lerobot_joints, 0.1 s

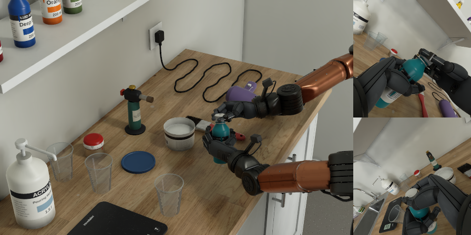R joints 107 84 78 127 -11 -30 0, 470 -399 203, 87 49 -8, 47 -86 -20, 6, tips 15 25 104, 14 47 103, 5 39 51, -8 36 47. L joints -20 105 31 53 107 37 -86, 452 -415 149, -36 -93 3, -93 36 0, 44, tips 13 -11 104, 19 -72 106, 3 -63 105, -10 -64 101. Torso joints 281. Camera 918 878 1085, -21 -81 -54, -96 27 -2
{"right_j1.pos": 106.7, "right_j2.pos": 84.3, "right_j3.pos": 77.5, "right_j4.pos": 126.5, "right_j5.pos": -10.9, "right_j6.pos": -30.3, "right_j7.pos": 0.0, "right_grip.pos": 7, "right_thumb_x.pos": 15.4, "right_thumb_y.pos": 24.5, "right_thumb_z.pos": 103.6, "right_index_x.pos": 14.1, "right_index_y.pos": 47.0, "right_index_z.pos": 103.1, "right_middle_x.pos": 5.4, "right_middle_y.pos": 38.8, "right_middle_z.pos": 51.1, "right_ring_x.pos": -8.4, "right_ring_y.pos": 35.9, "right_ring_z.pos": 46.8, "left_j1.pos": -19.7, "left_j2.pos": 104.6, "left_j3.pos": 30.5, "left_j4.pos": 52.6, "left_j5.pos": 107.1, "left_j6.pos": 37.4, "left_j7.pos": -86.0, "left_grip.pos": 54, "left_thumb_x.pos": 13.0, "left_thumb_y.pos": -10.9, "left_thumb_z.pos": 104.1, "left_index_x.pos": 18.8, "left_index_y.pos": -71.8, "left_index_z.pos": 106.2, "left_middle_x.pos": 3.4, "left_middle_y.pos": -62.6, "left_middle_z.pos": 105.1, "left_ring_x.pos": -9.7, "left_ring_y.pos": -64.3, "left_ring_z.pos": 101.4, "t1.pos": 280.9}

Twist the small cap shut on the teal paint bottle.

{"right_j1.pos": 106.7, "right_j2.pos": 84.1, "right_j3.pos": 77.5, "right_j4.pos": 126.7, "right_j5.pos": -10.7, "right_j6.pos": -30.5, "right_j7.pos": 0.1, "right_grip.pos": 0, "right_thumb_x.pos": 17.3, "right_thumb_y.pos": 56.5, "right_thumb_z.pos": 88.6, "right_index_x.pos": 18.1, "right_index_y.pos": 25.0, "right_index_z.pos": 91.1, "right_middle_x.pos": 5.4, "right_middle_y.pos": 38.3, "right_middle_z.pos": 53.2, "right_ring_x.pos": -8.3, "right_ring_y.pos": 35.5, "right_ring_z.pos": 47.4, "left_j1.pos": -19.7, "left_j2.pos": 104.6, "left_j3.pos": 30.5, "left_j4.pos": 52.7, "left_j5.pos": 107.2, "left_j6.pos": 37.3, "left_j7.pos": -86.2, "left_grip.pos": 97, "left_thumb_x.pos": 13.0, "left_thumb_y.pos": 7.1, "left_thumb_z.pos": 103.1, "left_index_x.pos": 17.8, "left_index_y.pos": -81.8, "left_index_z.pos": 105.2, "left_middle_x.pos": 3.4, "left_middle_y.pos": -81.6, "left_middle_z.pos": 105.1, "left_ring_x.pos": -10.7, "left_ring_y.pos": -81.3, "left_ring_z.pos": 102.4, "t1.pos": 280.9}
